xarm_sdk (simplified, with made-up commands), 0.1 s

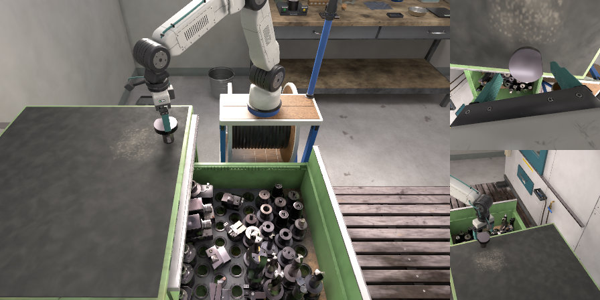R 675 -436 609, 0 0 -100, -94 -33 0, 100. Camera 1404 -226 1185, -71 0 -71, 0 100 0
arm.set_servo_cartesian([674.7, -435.9, 609.2, -180.0, 0.0, -70.8])
arm.set_gripper_position(771)

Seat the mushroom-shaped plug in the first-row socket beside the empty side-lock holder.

arm.set_servo_cartesian([674.3, -436.0, 591.5, -180.0, 0.0, -70.9])
